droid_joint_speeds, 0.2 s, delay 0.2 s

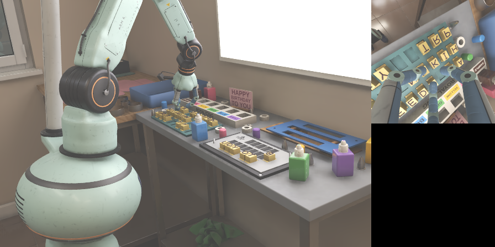R joints -22 22 116 39 31 -41, 386 268 67, 1 41 -91, 88 44 20, 33, tips 0 -24 147, 21 13 147, -21 13 147. Torso joints 259. Base. Camera -303 -1029 471, 45 84 -31, 86 -50 -9

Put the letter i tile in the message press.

[-0.16, 0.19, -0.15, -0.08, -0.08, 0.21, 0.77, 0.000, 0.000, 0.000, 0.000, 0.000, 0.000, 0.000, 0.000, 0.000, 0.000, 0.000, 0.000, 0.00]
